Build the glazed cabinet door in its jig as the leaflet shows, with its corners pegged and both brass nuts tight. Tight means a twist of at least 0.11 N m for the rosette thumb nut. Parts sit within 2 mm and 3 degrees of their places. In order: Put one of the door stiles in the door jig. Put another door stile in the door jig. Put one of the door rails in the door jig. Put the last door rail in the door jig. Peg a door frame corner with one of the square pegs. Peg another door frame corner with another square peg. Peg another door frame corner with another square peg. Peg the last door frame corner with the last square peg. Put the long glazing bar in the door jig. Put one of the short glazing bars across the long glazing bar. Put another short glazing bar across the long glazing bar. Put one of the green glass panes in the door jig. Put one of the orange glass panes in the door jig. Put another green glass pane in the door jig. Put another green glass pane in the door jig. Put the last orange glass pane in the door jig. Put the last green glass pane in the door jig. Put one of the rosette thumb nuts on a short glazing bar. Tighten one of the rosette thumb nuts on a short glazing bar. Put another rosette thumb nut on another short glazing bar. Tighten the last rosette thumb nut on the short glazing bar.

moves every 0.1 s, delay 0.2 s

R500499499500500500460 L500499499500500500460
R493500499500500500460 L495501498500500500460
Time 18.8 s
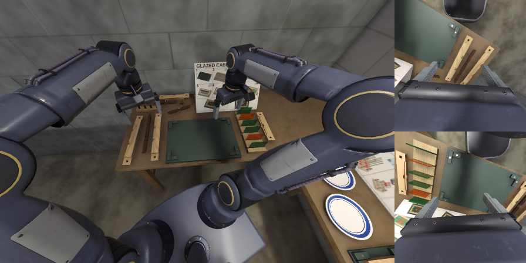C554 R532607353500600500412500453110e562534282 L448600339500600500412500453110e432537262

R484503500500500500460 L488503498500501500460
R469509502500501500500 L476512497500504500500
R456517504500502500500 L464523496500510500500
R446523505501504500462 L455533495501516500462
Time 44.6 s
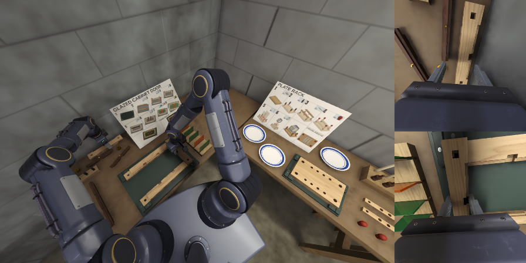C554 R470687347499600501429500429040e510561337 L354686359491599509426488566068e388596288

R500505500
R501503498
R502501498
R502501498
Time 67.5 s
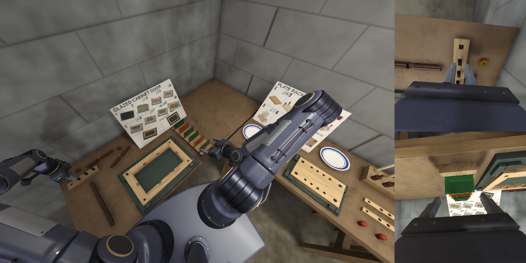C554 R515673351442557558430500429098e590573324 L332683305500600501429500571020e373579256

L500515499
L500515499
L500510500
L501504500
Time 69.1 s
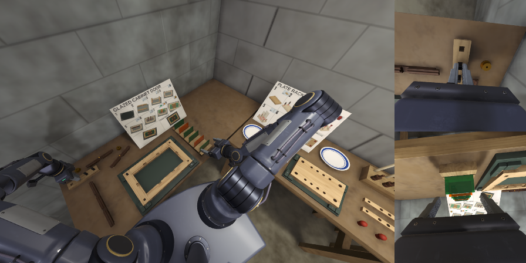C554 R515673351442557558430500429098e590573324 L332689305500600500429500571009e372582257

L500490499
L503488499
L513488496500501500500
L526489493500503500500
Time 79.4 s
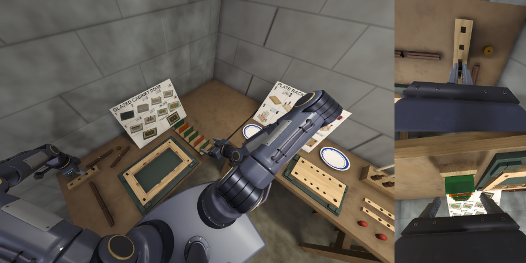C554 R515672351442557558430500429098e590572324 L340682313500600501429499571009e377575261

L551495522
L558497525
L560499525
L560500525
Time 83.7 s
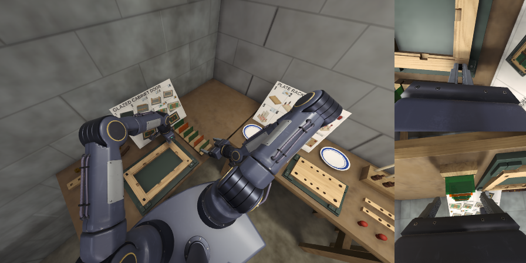C554 R515672351442557558430500429098e590572323 L453687363501600500429500571009e433579305

hold
L500499499
hold
hold
hold
L499499499500500500511
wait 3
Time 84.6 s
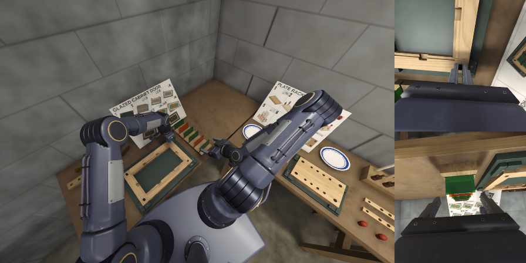C554 R515672351442557558430500429098e590572323 L453687363501600500429500571009e433579305

hold
hold
L500498499
L500495499
L500491498
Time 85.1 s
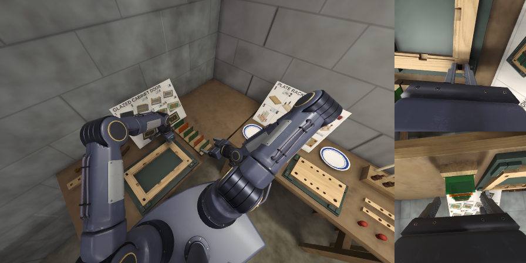C554 R515672351442557558430500429098e590572323 L453687363501600500429500571020e433579305

L500488498
L496487497
L484489493
L469491486
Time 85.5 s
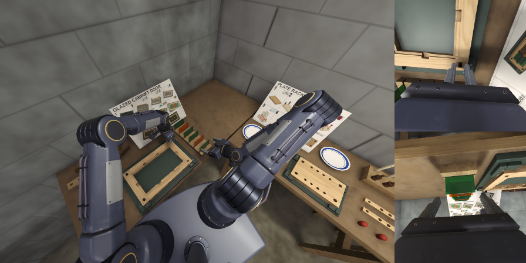C554 R515672351442557558430500429098e590572323 L453682363501600500429500571020e432576303

L451494479
L441496476
L435498473
L436499473
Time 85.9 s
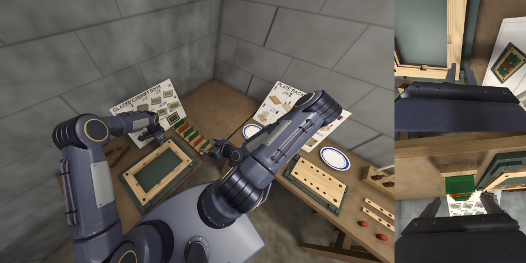C554 R515672351442557558430500429098e590572323 L434680355501600500429500571020e420570297

L435500473
L434500472
L435501472
L435501473
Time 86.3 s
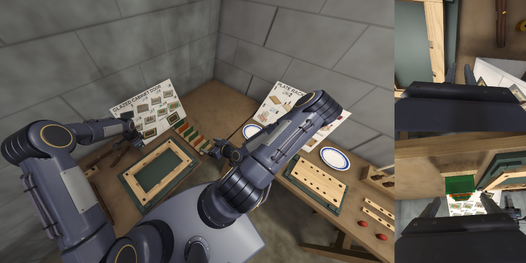C554 R515672351442557558430500429098e590572323 L404680343501600500429500571020e405567287

L433501473
L435501473
L436501473500500501500
L435502473
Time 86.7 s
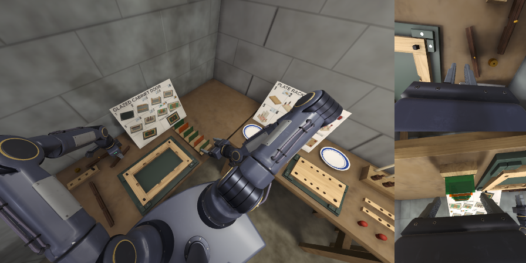C554 R515672351442557558430500429098e590572323 L380681333501600500429501571020e391569276

L437503474
L442504475
L455504480
L471504488
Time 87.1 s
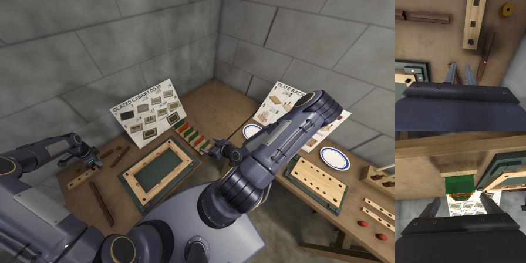C554 R515672351442557558430500429098e590572324 L351682321501600500429500571020e381574268

L486502494
hold
hold
hold
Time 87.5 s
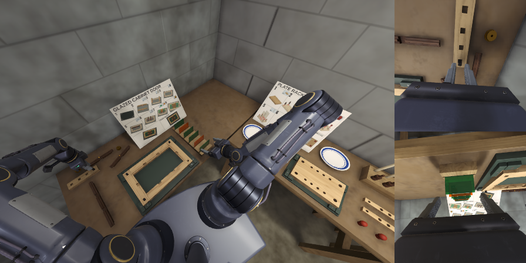C554 R515672351442557558430500429098e590572323 L346683319500600500429500571020e378577266

hold
hold
L501499500
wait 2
L501500499
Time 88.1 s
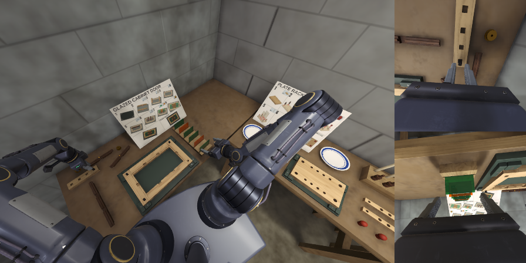C554 R515672351442557558430500429098e590572324 L346683319500600500429500571020e378577266

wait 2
L500505499
L500513498
L500515498
L500511499
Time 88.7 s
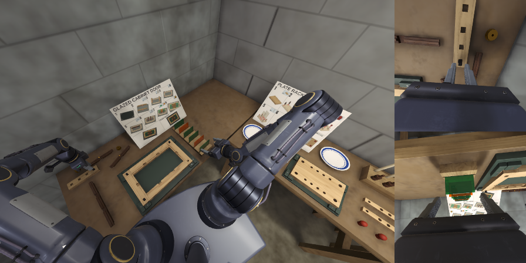C554 R515672351442557558430500429098e590572324 L346686319500600500429500571020e378578267

L500506499
hold
hold
L500499499500500500480
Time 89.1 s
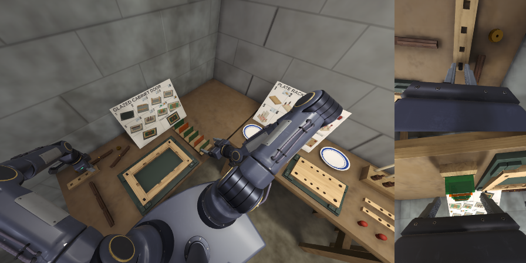C554 R515672351442557558430500429098e590572324 L346689319500600500429500571020e377581267

hold
hold
hold
hold
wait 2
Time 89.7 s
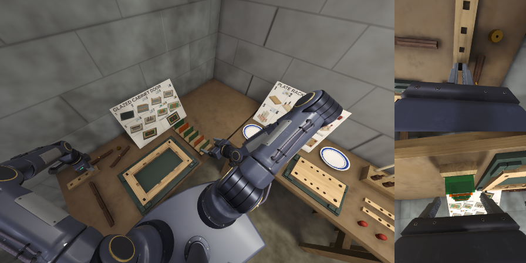C554 R515672351442557558430500429098e590572323 L346689319500600500429500571009e377581267

hold
L501496500
L501493500
L500490499
L501487499
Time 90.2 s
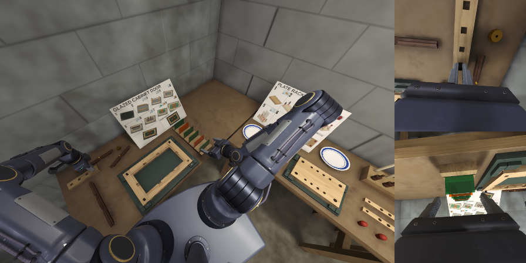C554 R515672351442557558430500429098e590572323 L346688319500600500429500571009e377580267

L507481500
L516477501
L534481502
L552489503
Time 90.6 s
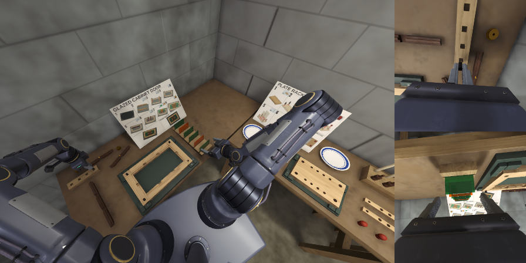C554 R515672351442557558430500429098e590572324 L349681319500600500429500571009e380574265

L564495505
L571498505
L573499505
L571500505
